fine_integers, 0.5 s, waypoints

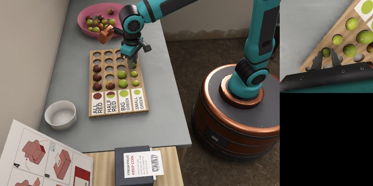R 730 158 39, 0 0 -100, 50 86 0, 27. Camera 703 902 721, -1 -64 -77, -100 1 0
72967,15800,3941,8161,30323,-28,2691

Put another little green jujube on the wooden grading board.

72939,15634,3438,8157,30318,26,2438
